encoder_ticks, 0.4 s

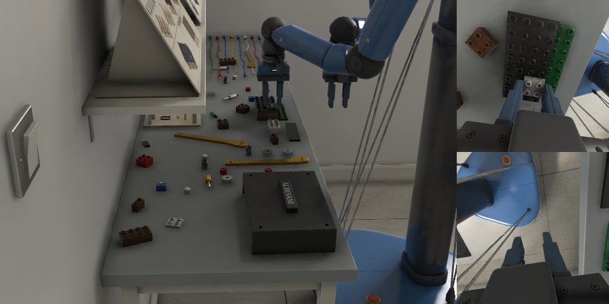R joints -53 -28 130 0 -102 -37, 190 -69 840, 0 0 -100, 100 0 0, 31. L joints -47 15 87 0 -101 -43, 384 -113 832, 0 0 -100, -100 0 0, 31. Torso joints 706. Base. Camera 587 1693 1505, -3 -91 -42, -100 4 -1
1441,1734,3527,2047,886,1631,31,1510,2217,3033,2047,893,1559,31,706,0,0,2048

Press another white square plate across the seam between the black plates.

1439,1736,3525,2047,885,1633,31,1583,2151,3175,2025,854,1430,31,706,0,0,2048
